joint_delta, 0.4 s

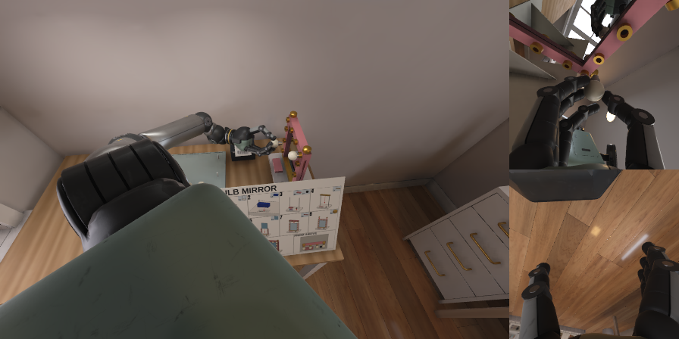R joints 10 25 -115 39 -2 -18 111, 92 -351 411, 0 -12 -99, 100 4 -1, 126, tips 0 -79 143, 23 77 145, 0 78 144, -23 78 145. L joints -6 59 -2 74 -54 71 -134, 477 394 1022, 45 -88 15, 38 34 86, 22, tips 0 20 144, 23 -15 147, 0 -20 147, -23 4 143. Torso joints 808. Base. Head 49 53. Camera 101 57 1527, 40 45 -80, 75 -66 0

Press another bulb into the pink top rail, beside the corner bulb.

R500500500500499500500500t500499499i500500500m500500500r500500500 L466444568533517447502485t500486494i500511496m500511497r500500500 B500500500 E500500
